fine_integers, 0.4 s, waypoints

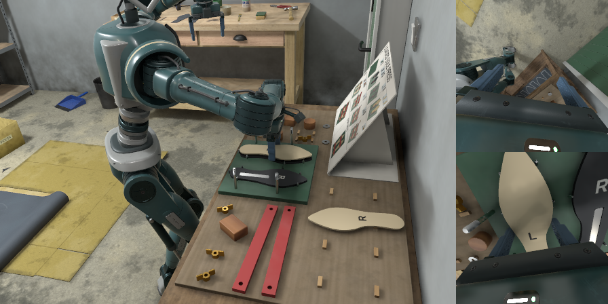R 367 -251 49, 0 1 -100, -60 -80 -1, 76. L 347 322 286, 0 1 -100, 99 -12 -1, 110. Base. Camera -94 -1243 730, 25 81 -53, 94 -34 -8
36698,-25148,4898,-29760,9868,-26,7600,34681,32180,28639,-23468,-20764,-8,11000,0,0,0

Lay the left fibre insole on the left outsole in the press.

36702,-25163,4182,-29764,9879,-26,7359,34700,32169,28630,-23469,-20766,-9,11000,-21,-1,-1
